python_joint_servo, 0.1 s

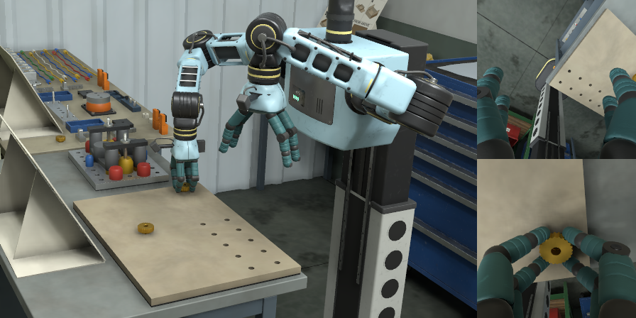R joints 63 72 -89 132 -113 77 -17, 333 -239 36, 0 0 -100, -18 -98 0, 12, tips 19 -14 130, 19 14 130, -19 14 130, -19 -15 130. L joints 116 66 -91 102 106 -110 164, 434 317 334, 0 0 -100, 57 -82 0, 112, tips 19 66 131, 19 -66 131, -19 -66 131, -19 66 131. Torso joints 754. Base. Camera 1139 1526 831, -45 -82 -35, -88 46 5
right.servo_j([1.104, 1.259, -1.552, 2.301, -1.968, 1.350, -0.301])
right.gripper.move(0.012)
right.move_thumb(0.019, -0.014, 0.130)
right.move_index(0.019, 0.014, 0.130)
right.move_middle(-0.019, 0.014, 0.130)
right.move_ring(-0.019, -0.015, 0.130)
left.servo_j([2.026, 1.148, -1.580, 1.783, 1.850, -1.922, 2.857])
left.gripper.move(0.112)
left.move_thumb(0.019, 0.066, 0.131)
left.move_index(0.019, -0.066, 0.131)
left.move_middle(-0.019, -0.066, 0.131)
left.move_ring(-0.019, 0.066, 0.131)
torso.move(0.754)
base.move(0.000, 0.000, 0.000)

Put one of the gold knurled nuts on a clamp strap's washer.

right.servo_j([1.119, 1.272, -1.538, 2.318, -1.943, 1.368, -0.305])
right.gripper.move(0.000)
right.move_thumb(0.018, -0.007, 0.127)
right.move_index(0.019, 0.001, 0.124)
right.move_middle(-0.019, 0.000, 0.124)
right.move_ring(-0.019, 0.000, 0.123)
